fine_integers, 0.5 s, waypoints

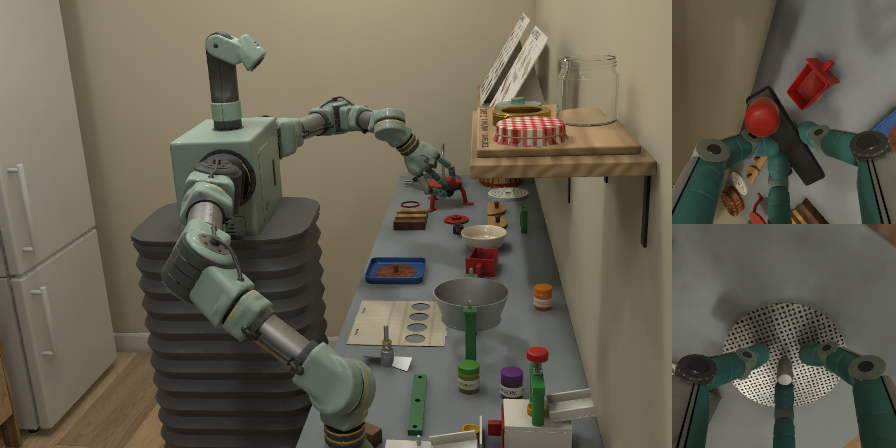R 334 -674 18, 0 0 -100, -100 8 0, 31, tips 0 -23 146, 20 12 146, -21 12 146. L 497 379 256, 59 23 -77, -42 -73 -54, 13, tips 0 22 146, 6 -9 141, -6 -9 141. Base. Camera 474 -1636 800, -13 94 -30, 99 12 -6
33356,-67412,1841,-21282,23096,15,3118,0,-2333,14629,2045,1165,14632,-2060,1212,14596,49722,37889,25596,-24791,8189,-7248,1298,0,2151,14574,569,-943,14127,-554,-944,14102,0,0,0

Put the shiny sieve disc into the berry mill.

32859,-67021,1958,-21188,23180,29,1588,0,-1456,14664,1259,773,14649,-1429,849,14623,49685,37892,25621,-24801,8184,-7261,1969,0,-1148,12473,-1863,1094,11749,1807,1091,11816,2,2,-2
